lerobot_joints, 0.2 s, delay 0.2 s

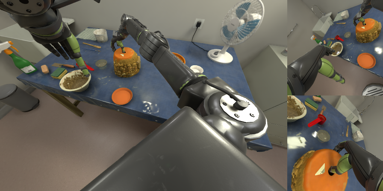R joints 85 17 -52 9 74 -61 -38, 724 -310 938, -2 -2 -100, 92 39 -2, 57, tips 15 12 124, 24 83 125, 6 85 125, -10 40 61, -21 40 55. L joints 119 12 -84 102 83 -96 90, 421 -43 1149, 0 0 -100, -100 0 0, 96, tips 15 12 123, 21 -106 124, 4 -106 125, -13 -107 122, -28 -104 102. Torso joints 397. Camera 81 -45 1355, 45 -34 -82, -60 -80 0
{"right_j1.pos": 85.5, "right_j2.pos": 16.9, "right_j3.pos": -52.2, "right_j4.pos": 9.4, "right_j5.pos": 73.7, "right_j6.pos": -61.3, "right_j7.pos": -37.7, "right_grip.pos": 59, "right_thumb_x.pos": 15.3, "right_thumb_y.pos": 12.1, "right_thumb_z.pos": 124.4, "right_index_x.pos": 23.7, "right_index_y.pos": 82.9, "right_index_z.pos": 125.1, "right_middle_x.pos": 6.1, "right_middle_y.pos": 85.3, "right_middle_z.pos": 124.8, "right_ring_x.pos": -9.8, "right_ring_y.pos": 40.0, "right_ring_z.pos": 60.9, "right_little_x.pos": -20.6, "right_little_y.pos": 39.6, "right_little_z.pos": 55.1, "left_j1.pos": 119.1, "left_j2.pos": 11.8, "left_j3.pos": -84.0, "left_j4.pos": 102.4, "left_j5.pos": 83.2, "left_j6.pos": -96.0, "left_j7.pos": 89.9, "left_grip.pos": 100, "left_thumb_x.pos": 15.0, "left_thumb_y.pos": 12.0, "left_thumb_z.pos": 123.1, "left_index_x.pos": 21.1, "left_index_y.pos": -105.6, "left_index_z.pos": 124.2, "left_middle_x.pos": 4.0, "left_middle_y.pos": -106.2, "left_middle_z.pos": 125.3, "left_ring_x.pos": -12.6, "left_ring_y.pos": -106.9, "left_ring_z.pos": 121.5, "left_little_x.pos": -28.2, "left_little_y.pos": -104.4, "left_little_z.pos": 102.2, "t1.pos": 397.5}

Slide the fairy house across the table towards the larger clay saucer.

{"right_j1.pos": 85.6, "right_j2.pos": 17.1, "right_j3.pos": -52.8, "right_j4.pos": 10.1, "right_j5.pos": 73.4, "right_j6.pos": -62.4, "right_j7.pos": -36.4, "right_grip.pos": 44, "right_thumb_x.pos": 18.0, "right_thumb_y.pos": 50.1, "right_thumb_z.pos": 114.5, "right_index_x.pos": 21.7, "right_index_y.pos": 59.7, "right_index_z.pos": 121.2, "right_middle_x.pos": 5.7, "right_middle_y.pos": 62.4, "right_middle_z.pos": 120.3, "right_ring_x.pos": -9.8, "right_ring_y.pos": 40.5, "right_ring_z.pos": 57.9, "right_little_x.pos": -20.8, "right_little_y.pos": 40.2, "right_little_z.pos": 52.1, "left_j1.pos": 119.1, "left_j2.pos": 11.8, "left_j3.pos": -84.0, "left_j4.pos": 102.4, "left_j5.pos": 83.2, "left_j6.pos": -96.0, "left_j7.pos": 89.8, "left_grip.pos": 100, "left_thumb_x.pos": 15.0, "left_thumb_y.pos": 12.0, "left_thumb_z.pos": 123.1, "left_index_x.pos": 21.1, "left_index_y.pos": -105.6, "left_index_z.pos": 124.2, "left_middle_x.pos": 4.0, "left_middle_y.pos": -106.2, "left_middle_z.pos": 125.3, "left_ring_x.pos": -12.6, "left_ring_y.pos": -106.9, "left_ring_z.pos": 121.5, "left_little_x.pos": -28.2, "left_little_y.pos": -104.4, "left_little_z.pos": 102.2, "t1.pos": 397.5}
